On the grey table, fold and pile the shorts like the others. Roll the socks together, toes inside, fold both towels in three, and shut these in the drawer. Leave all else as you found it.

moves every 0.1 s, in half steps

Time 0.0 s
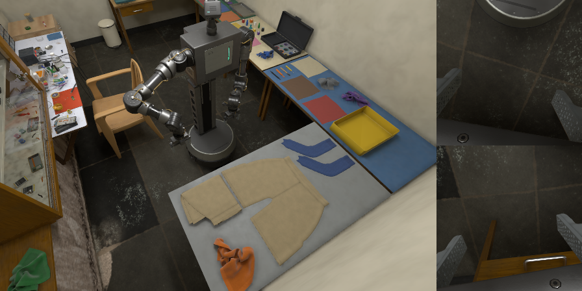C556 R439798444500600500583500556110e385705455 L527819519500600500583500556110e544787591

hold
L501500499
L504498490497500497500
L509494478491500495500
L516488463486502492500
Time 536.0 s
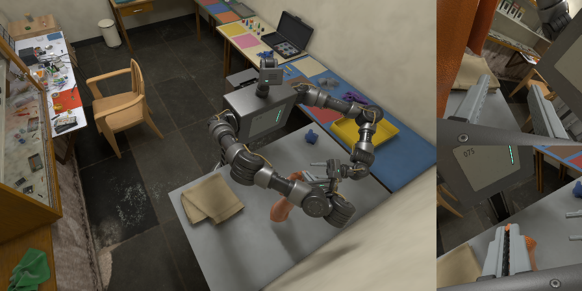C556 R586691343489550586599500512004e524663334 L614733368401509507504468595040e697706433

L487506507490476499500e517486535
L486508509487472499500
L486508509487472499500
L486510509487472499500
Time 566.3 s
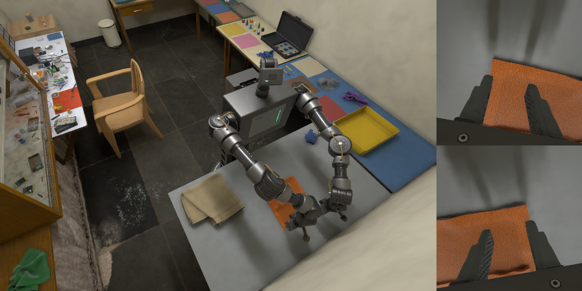C556 R601809321495599510410500457040e554709336 L646809340495599510410500457040e649716391

R499548501e506548505 L499546501
R500540500e507540507 L500538500
R500530500 L500530500
R501514501
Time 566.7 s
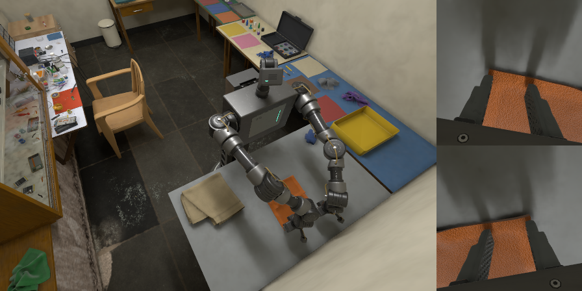C556 R601817321495599510410500457040e555716338 L646817340495599510410500457040e645722390

L500506500
hold
hold
hold
hold
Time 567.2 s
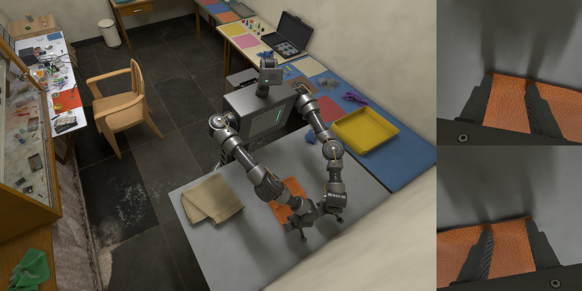C556 R601818321496599509410500457040e555717338 L646818340495599509410500457040e644723390

R500502500 L499502501
R499506501 L499506501
R499508501 L499508501
R500506500 L500506500
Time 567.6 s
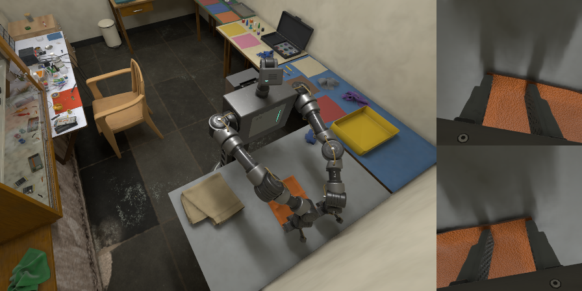C556 R601819321495599509410500457040e555718338 L646819340495599509410500457040e644724390

R500506500 L500506503
R499506501 L500508503
R499506501 L500508503
R499506501 L500508500
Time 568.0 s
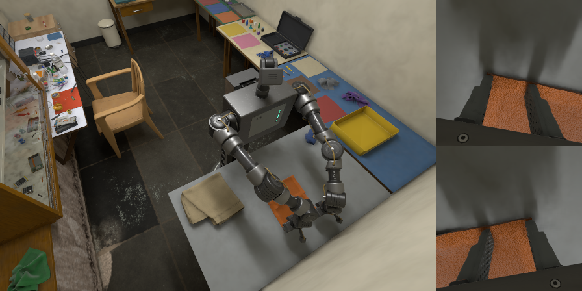C556 R600820321496599509410500457040e555718338 L646820341495599509410500457040e644725390

hold
hold
hold
R501504501501500501490 L499508501500500500490
R506506503501500501490 L496508499500500500490
